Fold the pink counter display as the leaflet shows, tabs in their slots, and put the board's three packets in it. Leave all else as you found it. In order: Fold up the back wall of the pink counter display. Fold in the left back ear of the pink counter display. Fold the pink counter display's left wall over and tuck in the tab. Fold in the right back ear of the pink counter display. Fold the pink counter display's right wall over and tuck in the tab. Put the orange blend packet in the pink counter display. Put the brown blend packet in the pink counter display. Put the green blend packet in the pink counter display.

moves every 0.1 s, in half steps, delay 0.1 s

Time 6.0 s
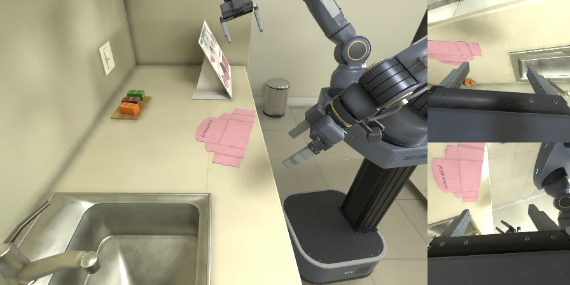C537 R526563488531577445595469509110e586523538 L540597366445581520465500406110e641508370

B551544475
B548541476
B546539477
B542537479
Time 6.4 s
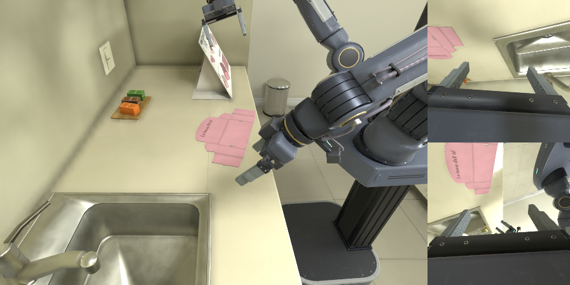C537 R509563477526578443595469502110e573523522 L514597354446581525458500409110e615508350

B538533481
B531528484
B524521488
R507498505 B517515491
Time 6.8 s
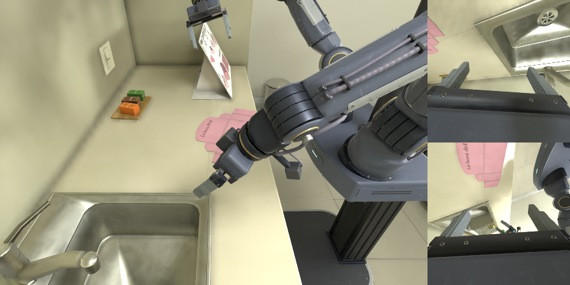C537 R497563469523578441595469497110e563523510 L495597347448581527453500412110e595508336

B510509495
hold
hold
hold
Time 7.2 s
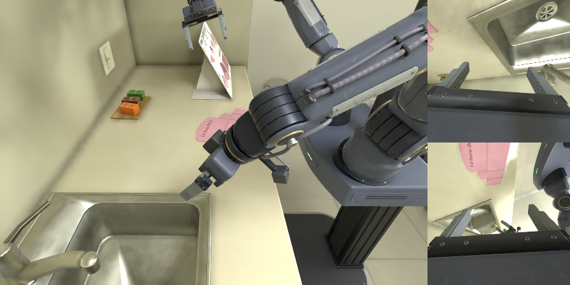C537 R494563468522578441595469495110e559523507 L491597346448581528452500412110e588508332

hold
hold
hold
hold
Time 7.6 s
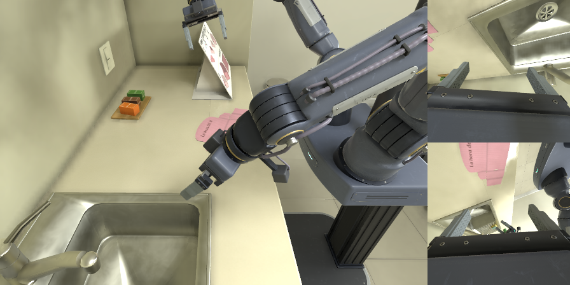C537 R494563468522578441595469495110e559523507 L491597346448581528452500412110e588508332

hold
R503506500e497510500 L503506500e498508499
R503520500e497524500 L503520500e498522499
R502536501e498536499 L502536501e496536499
R502546501e497542500 L502546501e494542498
R503548500e497542500 L502548501e495544497
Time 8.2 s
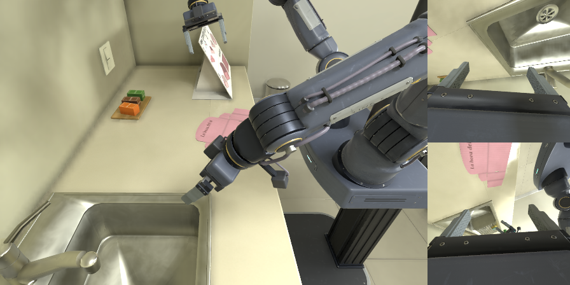C537 R494568468522578441595469495110e559527507 L491602346448581528452500412110e588513332

R503546500e497544500 L503546500e497544498
R503538500e498542499 L503538500e500542500
R503538500e498542499 L503536500e500542500
R503540500e497544500 L501538498e497542500
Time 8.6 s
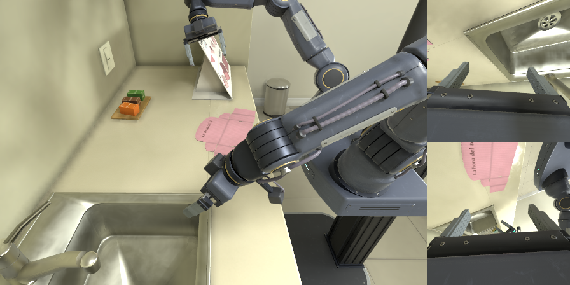C537 R494579468522578441595469495110e559539507 L491613346448581528452500412110e587524332

R503540500e497544500 L500540500e497542500
R502534501e497542498 L502534501e500540500
R502524501e498540496 L503524500e505536503
L503508500
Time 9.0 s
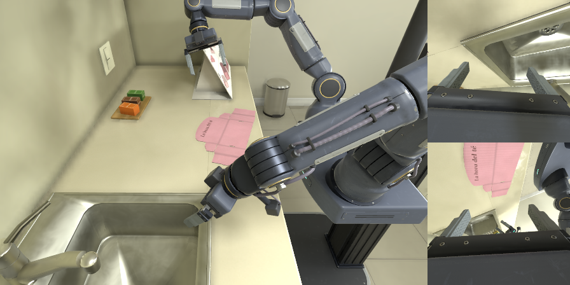C537 R494587468522578441595469495110e559546507 L491621346448581528452500412110e587531332

hold
hold
hold
hold
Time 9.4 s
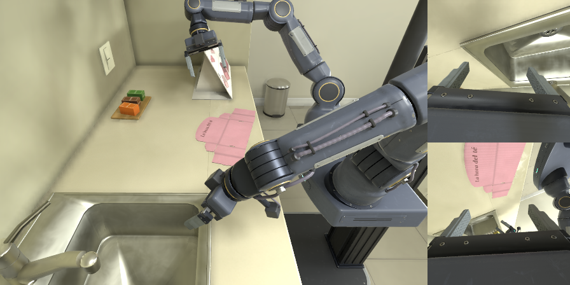C537 R494588468522578441595469495110e559548507 L491622346448581528452500412110e588533333

R495518497508502503460 L517502539500496500460
R487534494514502505460 L531506578500492500460
R486540495518504505460 L535506593499490502460
R485542494518504505460 L535508593500490500500
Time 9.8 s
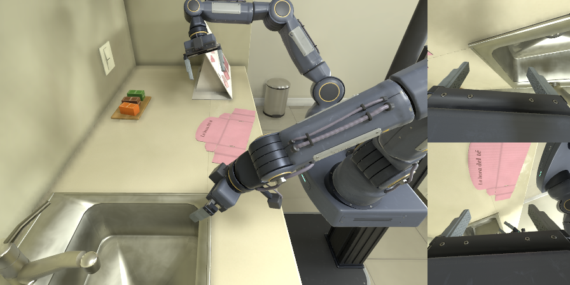C537 R492592467521581445595471493104e558548506 L494623354447581526455500411110e590532335

R485540494517504507460 L535506590502490501500
R483540493517502507465 L533506589502490501460
R487536494515502506500 L532506583500490500465
R487534494515504506500 L530506579500490500500
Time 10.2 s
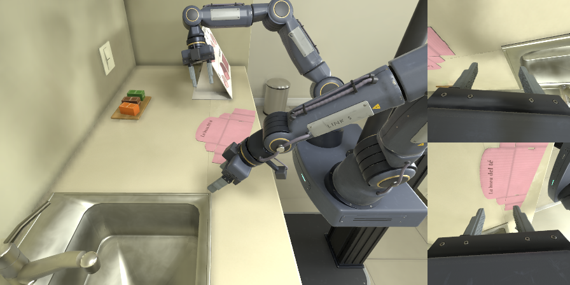C537 R488601466516588455596476487046e557548503 L501624373445580522462499408070e592529341

R486530495515504506500 L528506578502492501500
R486532495515504506500 L530506582503492500500
R487534494515504506500 L533506582501490498500
R487536494515502506500 L534506585500490500500
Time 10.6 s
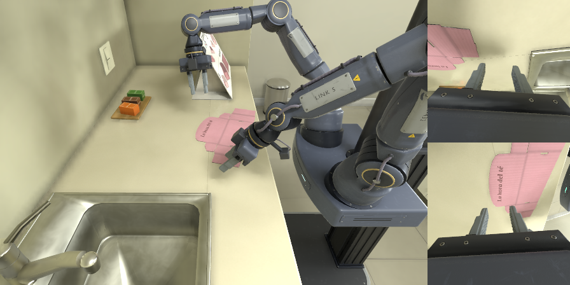C537 R485609465511593466597482482040e555548500 L507626391443580519468500405050e591526352

R485538494517502504500 L535508590502490501500
R483538493518504505500 L535508590502490501500
R484538491517504507500 L535506590500490500500
R486538492517504507500 L536506591500490500500
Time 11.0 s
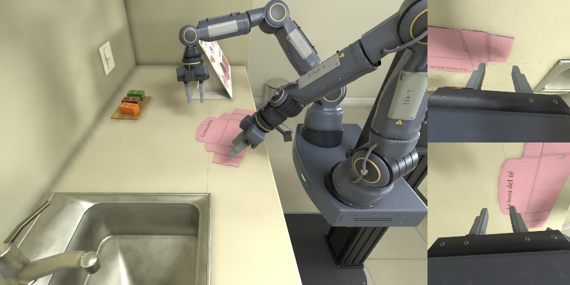C537 R481617464507597477597488478040e552548496 L514628410442580514476500403050e591524369

R485536494517504507500 L536508591502490501500
R485536494517504507500 L535508590502490501500
R485538494518504505500 L535508590500490500500
R484538491518502505500 L535508590500490500500
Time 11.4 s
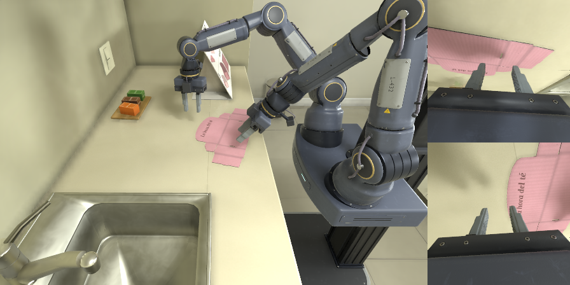C537 R477626463502599490596496474040e549550492 L521630430441580510484500401050e594525387

R486532492515502506500 L529506577502492501500
R493516495 L519502543
L508500513
L501500498501500498500
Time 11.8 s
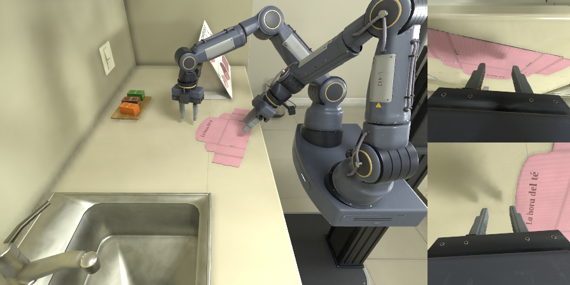C537 R474633461499600500596501472040e546551487 L527631446440580506489500401050e596528399

hold
L502498497
R503506500 L501506498
R503530500 L492528501e489512526
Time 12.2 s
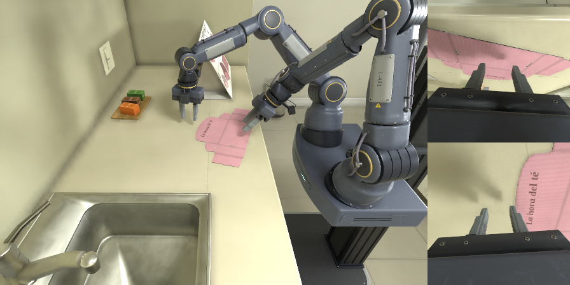C537 R474633461498600500596502472040e546551487 L527631446440580506489500401050e596528399

R503546500 L488544504e486520544
R503540500 L490540503e493520541
R504524498 L497526500e499514529
R504510498 L501512498e500506514
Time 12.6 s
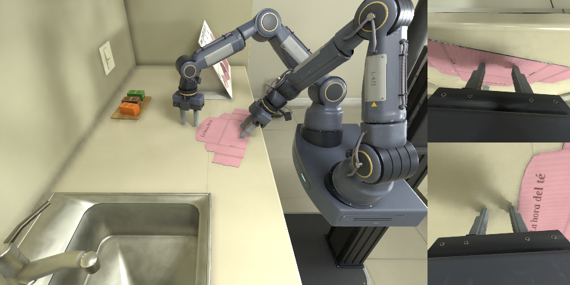C537 R474641462499600500596501472040e544554487 L525639446440580506490500401050e594532406

Le497504508
hold
hold
R509506494
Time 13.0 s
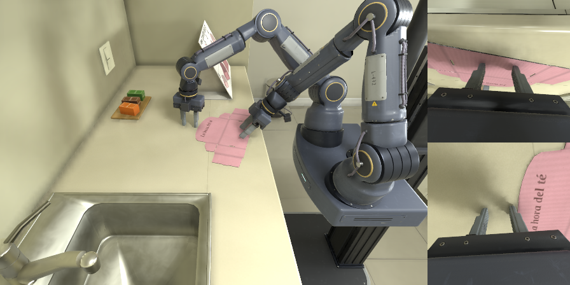C537 R475641462498600500596502472039e544554487 L525639447440579507489500401050e595532407

R515504493
R513502492
R510500492
R506492495
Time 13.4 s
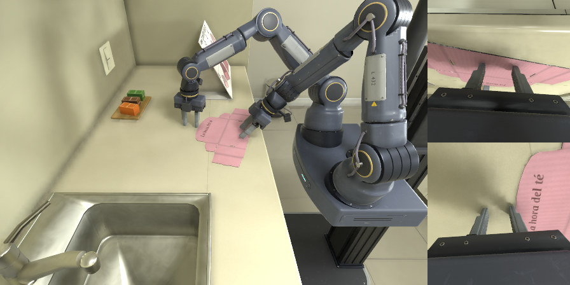C537 R476641461498600500596502473039e544553487 L525639447440579507489500401050e595532407

R505484496
R508472496500500497500
R511464495499500494500
R517456493499500492500
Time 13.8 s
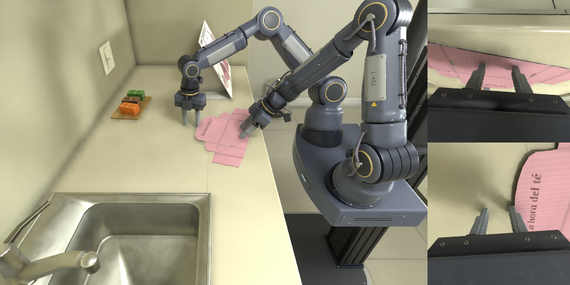C537 R476638461499600500596501472039e545552487 L525639447440580507489500401050e595532407

R524450490496500488500
R536446486494500481500
R549450483493500475500
R564460479492498473500
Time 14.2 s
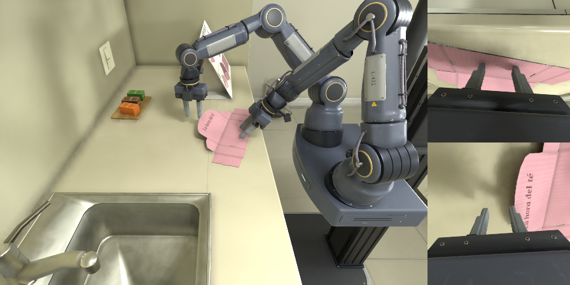C537 R480628460507600498596493472037e547550487 L525639447440580507489500401050e595532407

R576470475490498469500
R579480477491500467500
R578480479493502468500
R579472477494500477500
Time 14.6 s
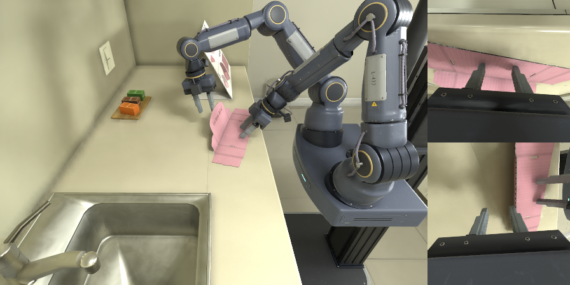C537 R494621456528596492592471474039e549548488 L525639447440579507489500401050e595532407

R571466479495500487500
R545476485497500493500
R517494497498500499474
R506512509496502512500
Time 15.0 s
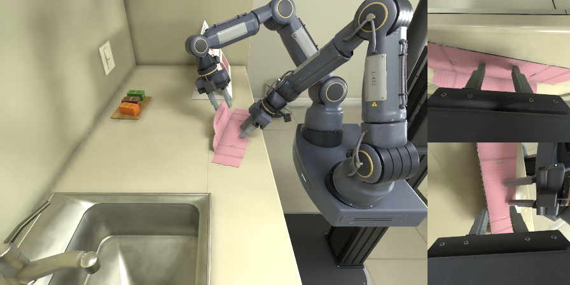C537 R508616452539592489588460475040e555544489 L525639447440579507489500401050e595532407

R507528522493504524500
R505532531488504528500
R502534536483506527500
R500532539482508526500
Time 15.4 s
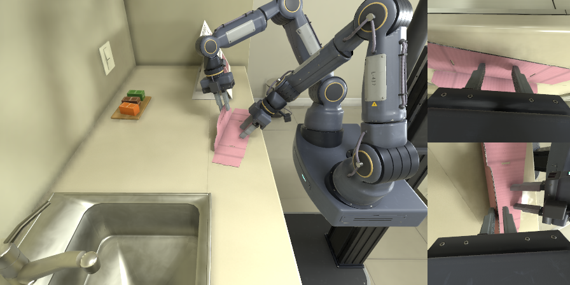C537 R509622457522596481593473475014e565539498 L525639447440579507489500401050e595532407

R501530537483506525500
R503518524489504516500
hold
hold
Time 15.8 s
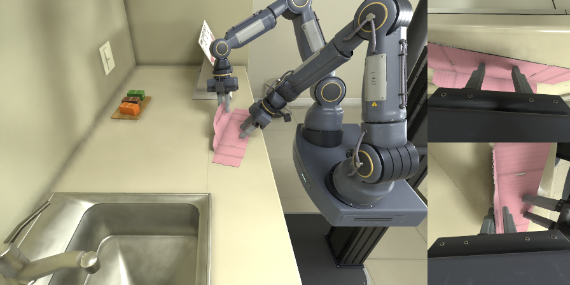C537 R509627463508595471595484473014e572538502 L525639447440579506489500401050e595532407

R501498498503500500486
hold
R501500498500500500500
hold
